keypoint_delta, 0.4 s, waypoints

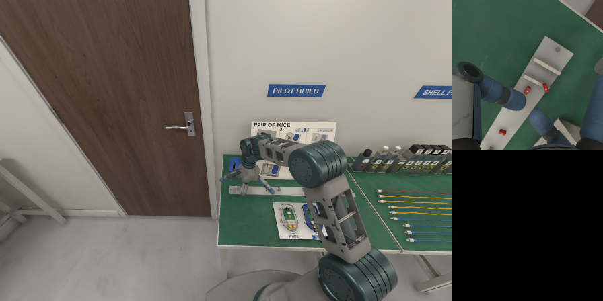R 97 678 523, -1 100 0, 29 0 96, 12, tips 0 -16 128, 124 0 138, 0 16 127, -124 0 138. Base. Camera 707, 0 64 76, 100 0 0

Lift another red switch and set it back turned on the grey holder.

R500532499503500505499499497t500500500i500500500m500500500r500500500 B500500500
